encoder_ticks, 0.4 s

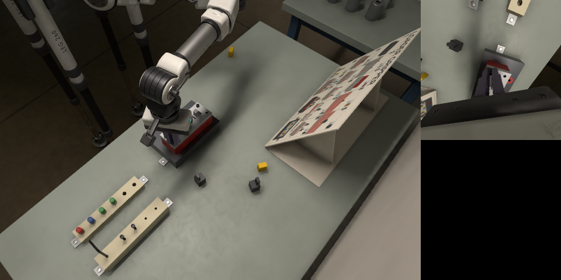R joints -37 92 87 116 87 92 160, 652 -154 101, 0 1 -100, -86 -52 0, 8. Torso joints 663. Base. Camera 1019 -390 823, -35 36 -87, 74 67 -2
1622,3099,3034,3369,3034,3097,3868,8,663,0,0,2048

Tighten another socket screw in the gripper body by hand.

1623,3098,3034,3367,3029,3099,3868,23,663,0,0,2048
